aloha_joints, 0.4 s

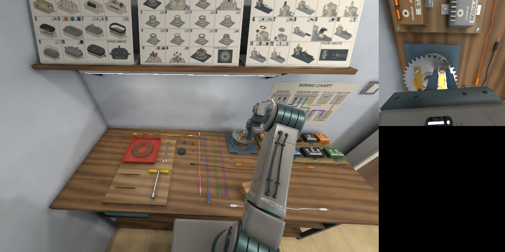R joints 25 54 8 70 -8 57 -112, 660 -227 100, 0 -1 -100, -99 -10 0, 18. Torso joints 591. Base. Head 2 41. Camera 8 153 760, 75 3 -66, 4 -100 0
[0.432, 0.944, 0.133, 1.214, -0.137, 0.994, -1.952, 0.16, 0.591, 0.000, 0.000, 0.000, 0.040, 0.719]

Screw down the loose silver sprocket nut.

[0.481, 0.949, 0.223, 1.219, -0.225, 0.997, -2.295, 0.00, 0.591, 0.000, 0.000, 0.000, 0.040, 0.719]
